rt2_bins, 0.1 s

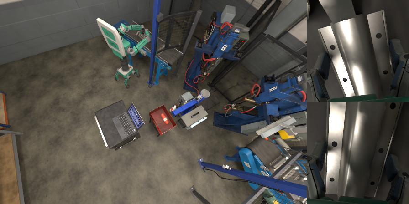R 623 -112 899, 7 23 -97, 96 -27 1, 97. L 652 14 898, 6 24 -97, 96 -27 -1, 97. Base. Camera -1118 -1485 2653, 34 18 -92, 59 -80 7

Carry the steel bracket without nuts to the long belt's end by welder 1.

0 125 128 128 128 128 118 63 131 127 128 128 128 119 63 128 128 128
